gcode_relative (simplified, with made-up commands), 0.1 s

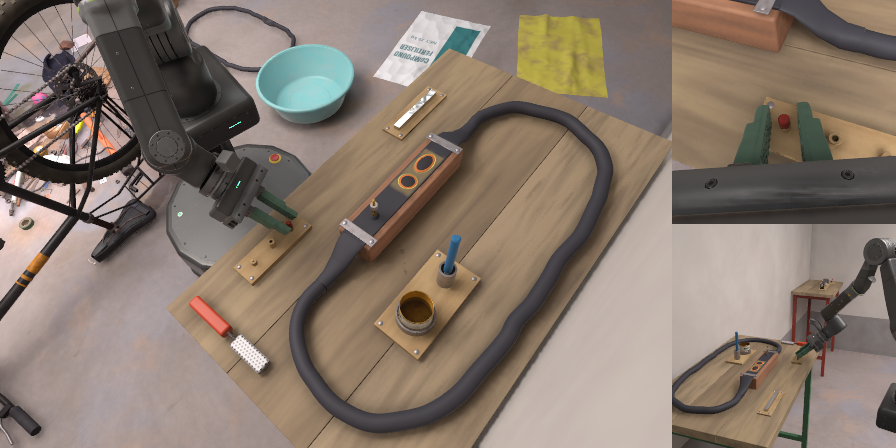R 577 -7 837, 61 46 -64, 60 -80 0, 22. Camera 995 -108 1462, -48 23 -84, 57 82 -11

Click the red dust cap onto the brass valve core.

G91 G1 X0.0 Y0.0 Z0.0 A0.0 B0.0 C0.0 S0.1
